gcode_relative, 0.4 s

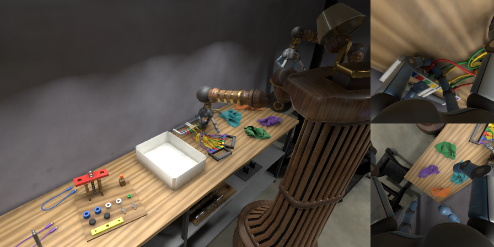R 567 -153 526, 0 0 -100, 88 47 0, 163, tips 0 -148 155, 80 0 179, 0 35 132, -80 0 179. L 722 393 20, -5 10 -99, -86 -51 0, 165, tips 0 150 153, 17 -1 179, 0 -34 132, -12 0 177. Base. Camera -901 1089 1170, 80 -26 -54, -28 -96 5

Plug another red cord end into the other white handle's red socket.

T1 G91 G1 X0.0 Y0.0 Z0.0 A0.0 B0.0 C0.0 S162.7
T2 G91 G1 X3.3 Y1.7 Z-0.7
